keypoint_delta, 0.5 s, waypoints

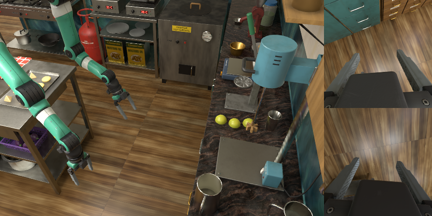R -383 1040 652, 0 100 0, -51 0 -86, 80. L -206 1037 1062, 41 88 -25, -51 0 -86, 80. Base. Camera 1121, -1 69 73, 100 2 0

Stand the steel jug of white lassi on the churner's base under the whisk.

R501500500499499499499499499 L501500500499499499499500499 B644549351
